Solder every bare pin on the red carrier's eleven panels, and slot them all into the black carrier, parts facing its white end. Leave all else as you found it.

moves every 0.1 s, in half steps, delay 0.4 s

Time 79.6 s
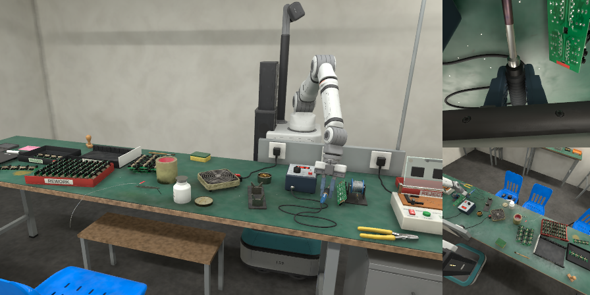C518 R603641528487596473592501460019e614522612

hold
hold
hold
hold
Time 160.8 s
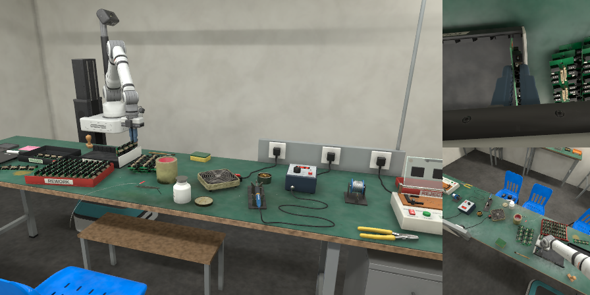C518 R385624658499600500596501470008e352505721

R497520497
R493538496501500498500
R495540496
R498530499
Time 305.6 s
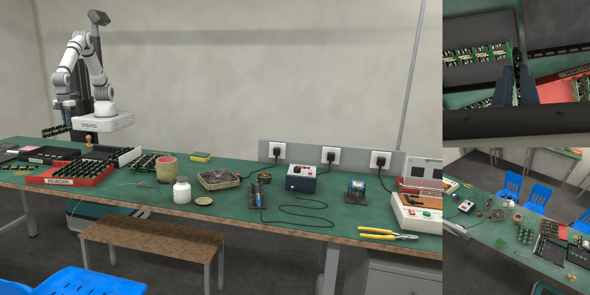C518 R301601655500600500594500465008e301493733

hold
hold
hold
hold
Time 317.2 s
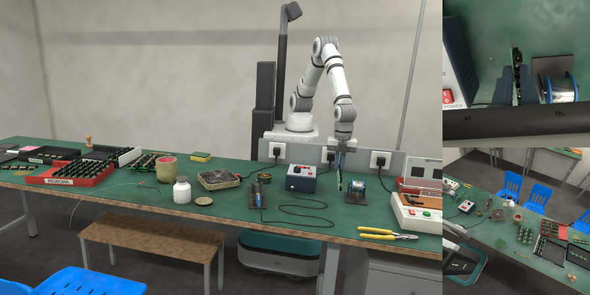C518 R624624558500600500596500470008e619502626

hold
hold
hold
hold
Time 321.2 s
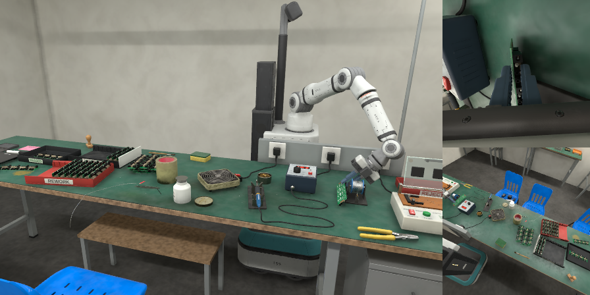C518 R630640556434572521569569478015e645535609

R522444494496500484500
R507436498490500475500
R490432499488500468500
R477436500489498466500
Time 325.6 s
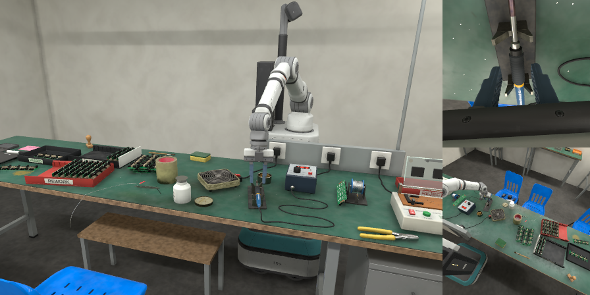C518 R538629534499598479600500494036e575524618

hold
hold
hold
R500502500
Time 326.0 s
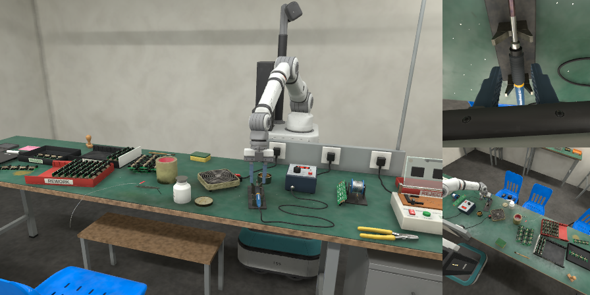C518 R538629534499598479600500494036e575524618

R501518496
R502536492
R502544492
R500540492
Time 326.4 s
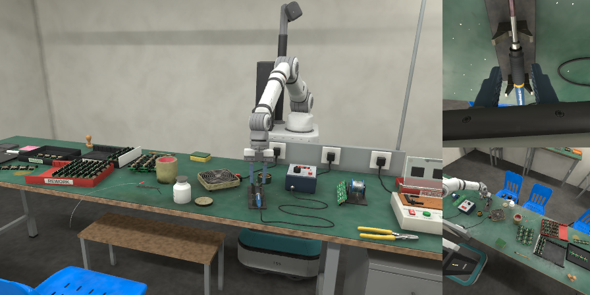C518 R538629534499598479600500494036e575524618

R500536492
R500532494
R499520496
R501506498500502500500
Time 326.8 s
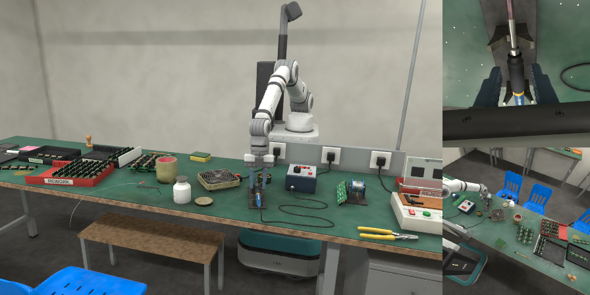C518 R539635533499598479600500494036e574528616

hold
R502500501500500500464
hold
hold
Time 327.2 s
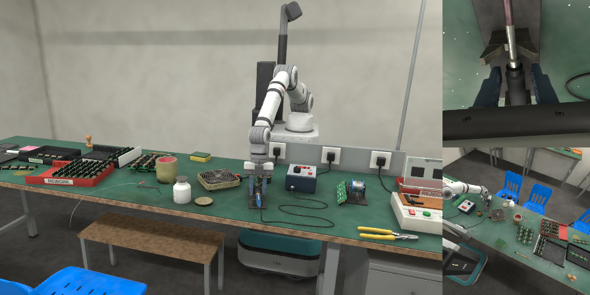C518 R539642532499598479600500494036e573533614

hold
hold
hold
hold
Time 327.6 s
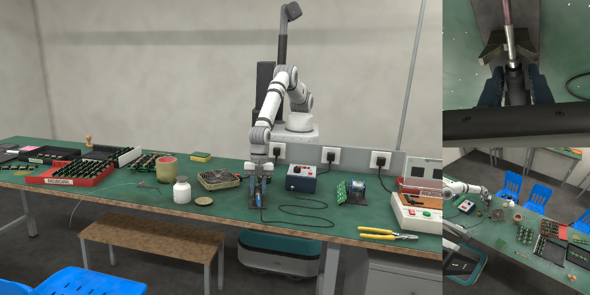C518 R539642532499598479600500494025e574533614

hold
hold
hold
hold
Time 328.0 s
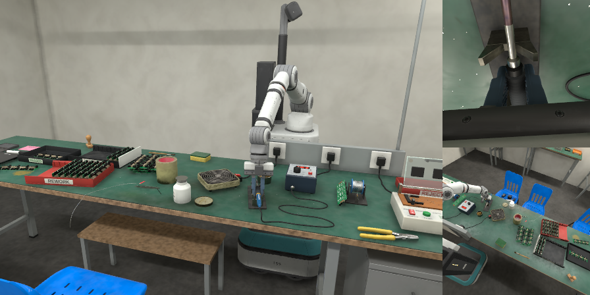C518 R539642532499598479600500494019e574533614

hold
hold
hold
hold
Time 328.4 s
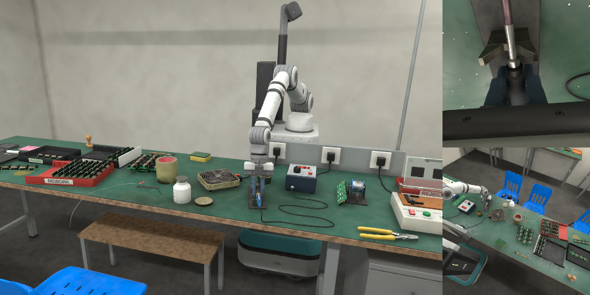C518 R539642532499598479600500494019e574533614

hold
hold
hold
hold
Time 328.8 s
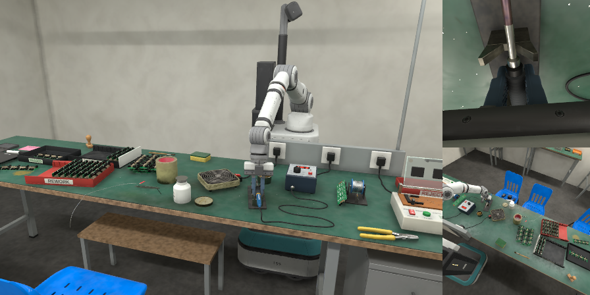C518 R539642532499598479600500494019e574533614

hold
hold
hold
hold
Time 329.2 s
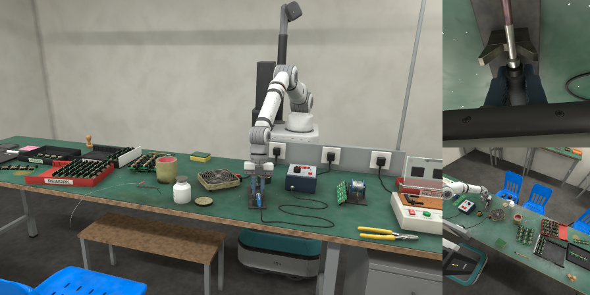C518 R539642532499598479600500494019e574533614

hold
hold
hold
hold
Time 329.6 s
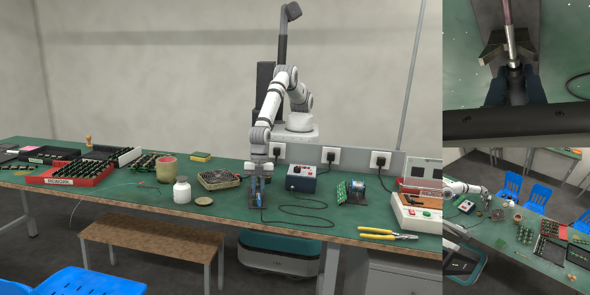C518 R539642532499598479600500494019e574533614

R499470502
R504442501
R518428497500502500500
R539434492501504498500
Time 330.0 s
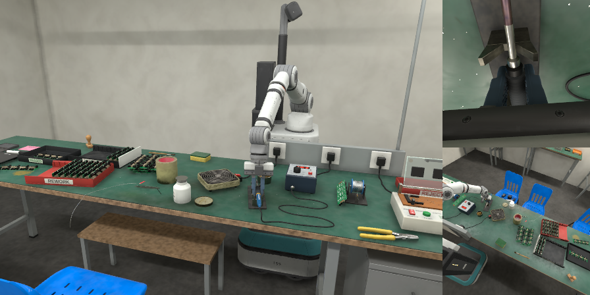C518 R539642532499598479600500494019e574533614

R568444486500508500500
R592456484500510500500
R607470482500510500500
R608480484500510500500
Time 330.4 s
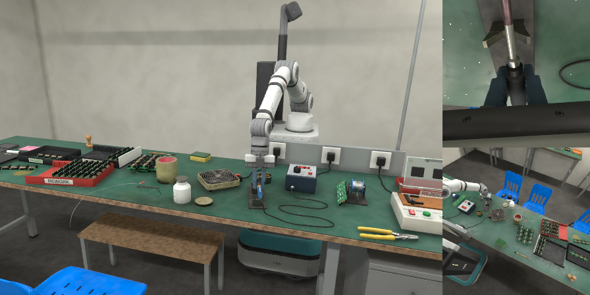C518 R540632532499598479600500493019e576527616

R608488491501512498500
R609494495501512498500
R611502497500512500500
R612504500500510500500
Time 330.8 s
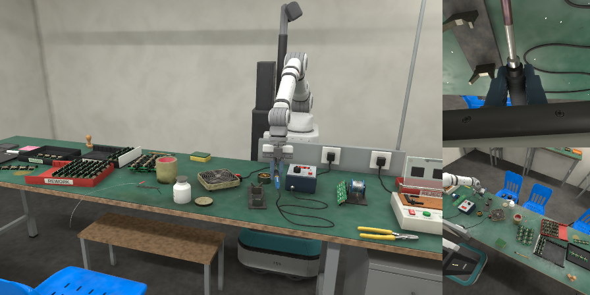C518 R558623529497598479599500486019e586519617

R609512503501510498500
R600524505501510498500
R571556513
R542582520498504499500
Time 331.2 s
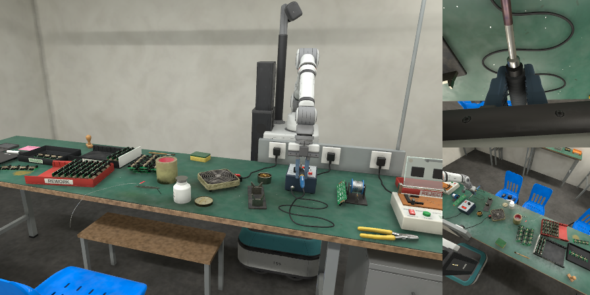C518 R581622527495598480597500477019e599515617

R519584522
R509566519
R503538511
hold
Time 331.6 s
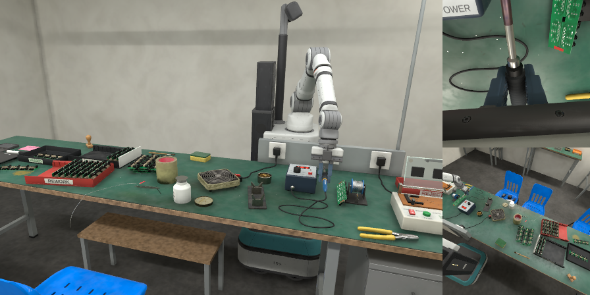C518 R602628529494598481596500471019e609515615

hold
hold
hold
hold
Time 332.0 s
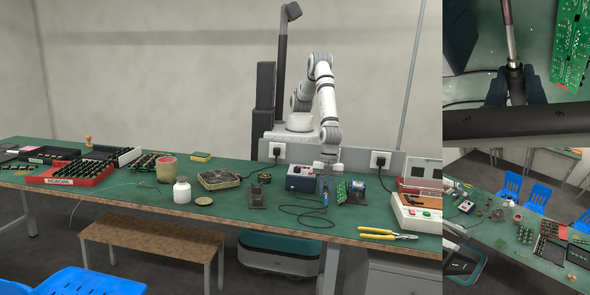C518 R604642533494598480595500470019e610520612

hold
hold
hold
hold
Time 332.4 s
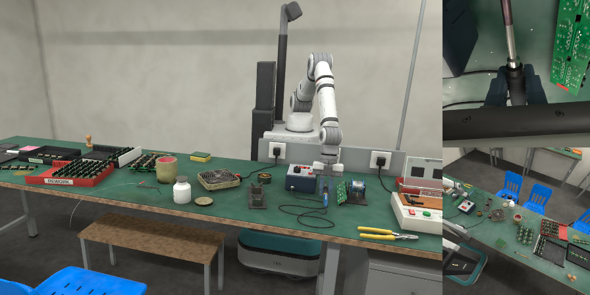C518 R604642533494598480595500470019e610520611

hold
hold
hold
hold
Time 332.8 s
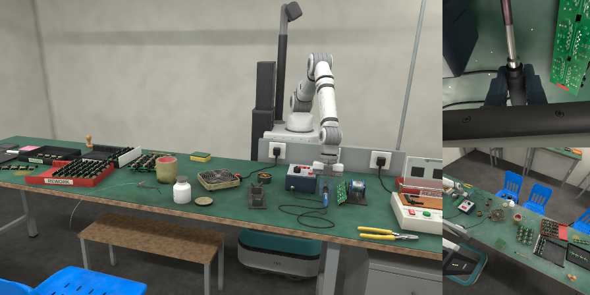C518 R604642533494598480595500470019e610520611

hold
hold
hold
hold
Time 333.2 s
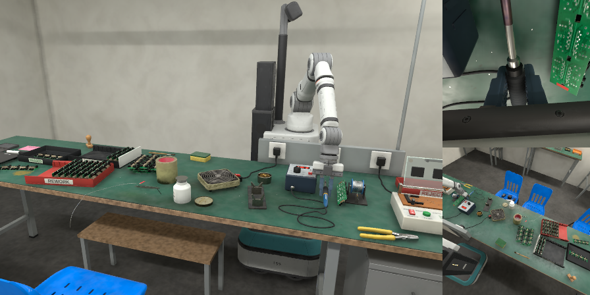C518 R604642533494598480595500470019e610520611

hold
hold
hold
hold
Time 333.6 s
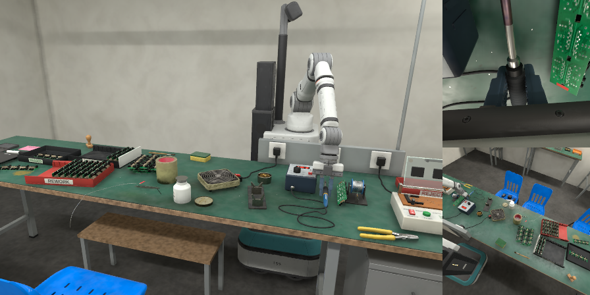C518 R604642533494598480595500470019e610520611

hold
hold
R496490478495512503500
R490480454492524506500
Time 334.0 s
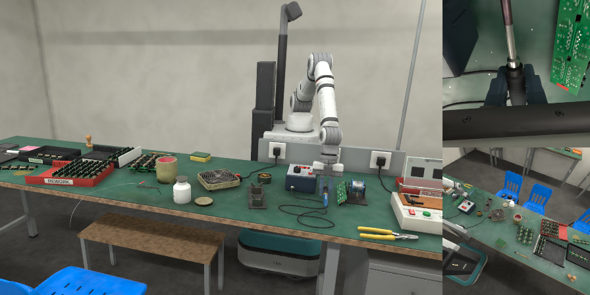C518 R604642533494598480595500470019e610520611

R487476440490532508500
R486474438488534507500
R486472438488534507500
R488474439488532507500
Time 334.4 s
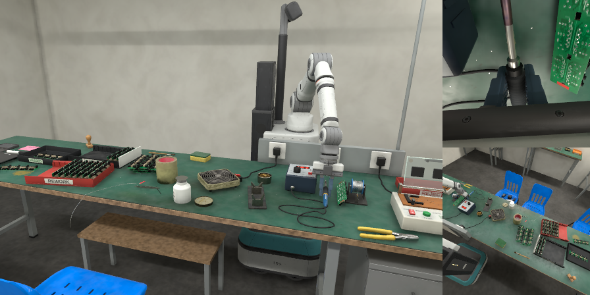C518 R604641531493598479594500467019e611520611

R494480446487534509500
R502484455489534509500
R512488466492534508500
R518494474492534506500
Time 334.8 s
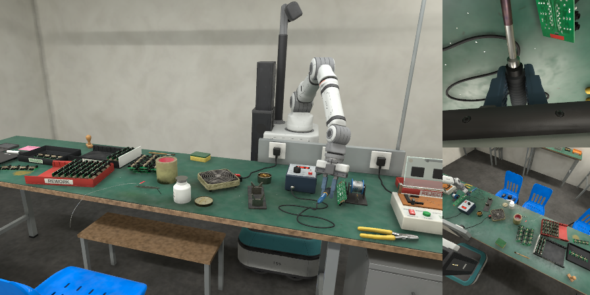C518 R601636518482595475584501445019e612525608

R524500482492534508500
R527504487494532507500
R522510489496522505500
R512518495
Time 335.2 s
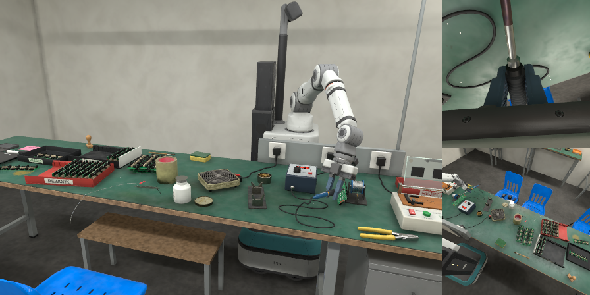C518 R601633508470592474567501426019e616533604

R504518499500502500500
R500512500
R500508500
hold
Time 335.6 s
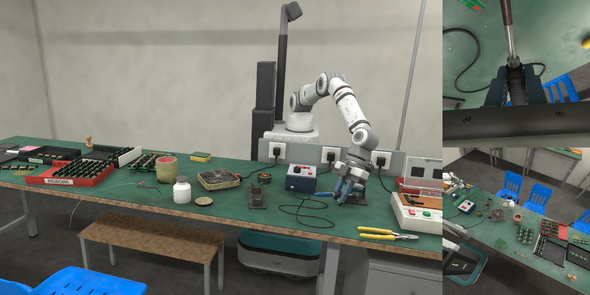C518 R606634505460589478549500413019e622541601

hold
hold
hold
hold
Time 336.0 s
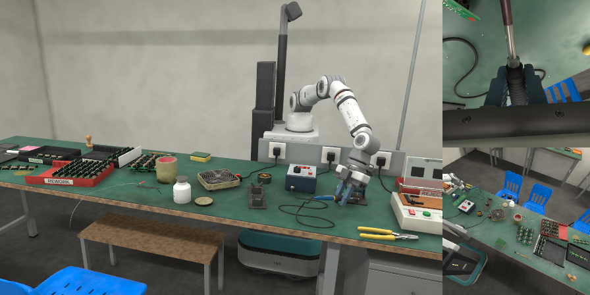C518 R607637505460589478549500413019e622543601

hold
hold
hold
hold
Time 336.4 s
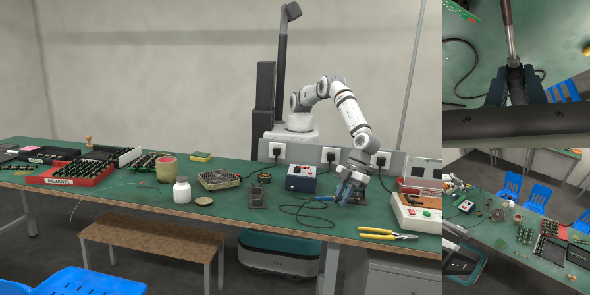C518 R607637505461589479549500413019e622543601

hold
hold
hold
hold
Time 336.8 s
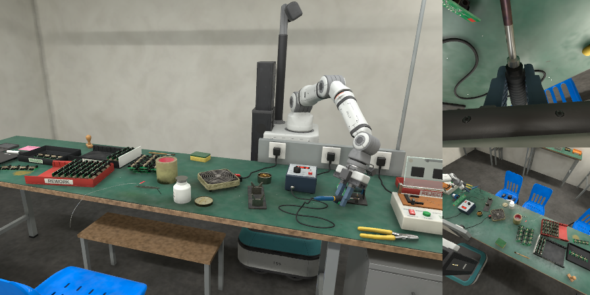C518 R607637505461589479548500413019e622543601

hold
hold
hold
hold
